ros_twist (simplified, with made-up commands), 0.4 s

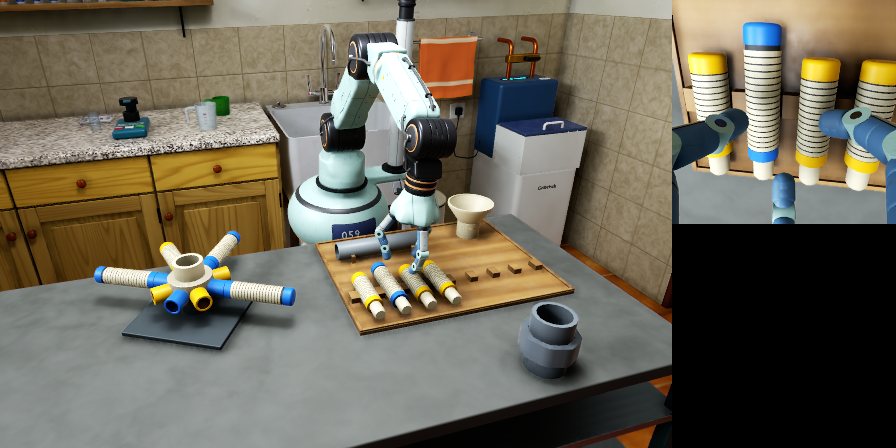R 584 -79 93, -7 -11 -99, 52 84 -13, 56, tips 0 -36 147, 31 18 146, -32 18 147. Base. Camera 1357 -486 594, -85 29 -44, 33 94 -2

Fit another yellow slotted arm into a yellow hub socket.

twist: {linear: {x: 0.016, y: 0.208, z: -0.039}, angular: {x: -0.15, y: 0.05, z: 1.05}}
gripper: {position: 0.057}
thumb: {thumb_x: 0.000, thumb_y: 0.000, thumb_z: 0.000}
index: {index_x: 0.000, index_y: 0.000, index_z: 0.000}
middle: {middle_x: 0.000, middle_y: 0.000, middle_z: 0.000}
cmd_vel: {linear: {x: 0.000, y: 0.000}, angular: {z: 0.000}}
